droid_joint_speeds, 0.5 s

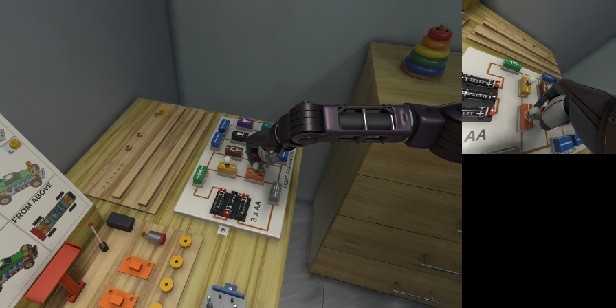R joints 68 70 -66 57 53 -65 55, 499 -617 70, 1 0 -100, 46 -89 0, 6, tips 13 26 105, 14 51 106, 5 38 59, -9 35 53, -18 34 47. Torso joints 567. Base. Camera 679 -171 568, -18 -69 -70, -97 23 2

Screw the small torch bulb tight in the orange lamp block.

[0.00, 0.00, 0.00, 0.00, 0.00, 0.00, 0.00, 0.85, -0.013, -0.037, 0.009, 0.002, 0.036, 0.010, 0.000, 0.000, 0.000, 0.000, 0.000, 0.000, 0.000, 0.000, 0.000, 0.000, 0.000, 0.000, 0.000]
